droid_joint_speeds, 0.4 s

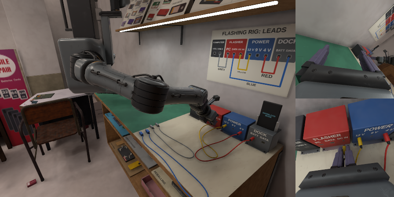R joints 79 47 -96 91 -31 -16 -84, 661 -184 53, 61 34 -72, 48 -88 -1, 10. L joints -42 18 5 136 -4 -7 -135, 411 258 104, 98 -19 -7, -13 -87 47, 94. Torso joints 404. Base. Camera 256 -880 478, 6 93 -36, 100 -8 -3

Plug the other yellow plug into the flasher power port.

[0.01, -0.09, 0.01, -0.09, -0.02, -0.02, 0.01, 1.00, 0.00, 0.00, 0.00, 0.00, 0.00, 0.00, 0.00, 0.00, 0.000, 0.000, 0.000, 0.000]
